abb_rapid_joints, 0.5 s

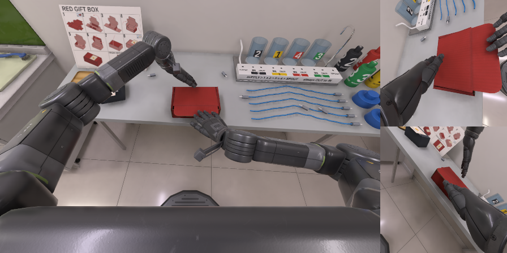R joints 41 41 -76 135 9 -79 64, 341 -64 926, 13 6 -99, 92 36 14, 29, tips 56 104 75, 26 141 101, 4 154 102, -17 144 100, -40 122 85. L joints 69 17 -66 67 68 -77 -12, 555 61 962, -16 24 -96, -54 79 29, 29, tips 56 -104 75, 26 -143 97, 4 -153 102, -17 -144 97, -40 -124 85. Torso joints 379. Base. Head 0 58. Camera 62 -1 1457, 53 0 -85, 0 -100 0
T_ROB_R: MoveAbsJ [40.7,41.2,-76.2,134.7,9.1,-78.8,64.4], vmax, fine, tool0;
T_ROB_R: g_MoveTo 28.6;
T_ROB_R: Set_thumb [55.8,103.6,74.8];
T_ROB_R: Set_index [26.4,140.7,100.5];
T_ROB_R: Set_middle [4.1,153.7,102.1];
T_ROB_R: Set_ring [-17.5,143.5,99.6];
T_ROB_R: Set_little [-39.6,122.5,84.8];
T_ROB_L: MoveAbsJ [68.6,17.0,-65.8,66.6,68.2,-77.0,-12.2], vmax, fine, tool0;
T_ROB_L: g_MoveTo 29.2;
T_ROB_L: Set_thumb [55.7,-103.8,74.6];
T_ROB_L: Set_index [26.4,-143.1,97.4];
T_ROB_L: Set_middle [4.2,-153.1,102.1];
T_ROB_L: Set_ring [-17.3,-144.5,97.4];
T_ROB_L: Set_little [-39.8,-123.7,84.6];
Set_torso [379.1];
Set_base [0.0,0.0,0.0];
Set_head [0.0,58.0];

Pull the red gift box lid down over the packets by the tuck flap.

T_ROB_R: MoveAbsJ [39.8,42.0,-76.5,133.3,9.7,-77.2,64.0], vmax, fine, tool0;
T_ROB_R: g_MoveTo 26.1;
T_ROB_R: Set_thumb [56.0,104.0,75.1];
T_ROB_R: Set_index [26.3,141.8,98.4];
T_ROB_R: Set_middle [4.3,153.9,100.7];
T_ROB_R: Set_ring [-17.3,144.6,98.7];
T_ROB_R: Set_little [-39.5,122.4,85.5];
T_ROB_L: MoveAbsJ [66.8,15.8,-66.2,63.3,67.3,-74.5,-14.3], vmax, fine, tool0;
T_ROB_L: g_MoveTo 29.5;
T_ROB_L: Set_thumb [55.7,-103.8,73.9];
T_ROB_L: Set_index [26.5,-143.2,97.3];
T_ROB_L: Set_middle [4.3,-152.5,102.3];
T_ROB_L: Set_ring [-17.2,-144.2,97.9];
T_ROB_L: Set_little [-39.9,-124.7,83.8];
Set_base [-0.1,0.0,0.0];
